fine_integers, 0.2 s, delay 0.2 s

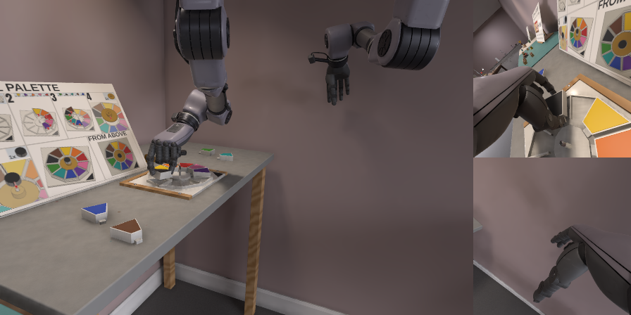R 505 -191 241, 0 -17 -99, 98 -22 4, 96, tips 15 -12 123, 26 105 124, 5 106 125, -16 106 122, -40 102 103. L 188 338 45, -14 10 -99, 85 -49 -17, 29, tips 15 -15 124, 23 -73 126, 5 -45 63, -12 -43 56, -28 -39 51. Base. Camera -554 112 286, 97 3 -25, 4 -100 5
50486,-19112,24102,23500,18761,-1574,9600,1502,-1206,12306,2592,10542,12444,500,10632,12532,-1610,10618,12174,-3972,10202,10319,18769,33778,4486,-25856,-14916,1054,2852,1487,-1512,12428,2277,-7257,12590,500,-4472,6292,-1176,-4276,5591,-2753,-3914,5114,0,0,0

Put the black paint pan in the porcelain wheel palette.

50491,-19098,24108,23500,18761,-1573,9600,1499,-1201,12307,2592,10539,12445,500,10631,12533,-1610,10615,12175,-3972,10200,10320,18678,33970,3851,-25837,-14957,1056,1350,1643,-2740,12299,2177,-6053,12352,500,-4474,6284,-1157,-4286,5593,-2719,-3882,5191,9,15,-3
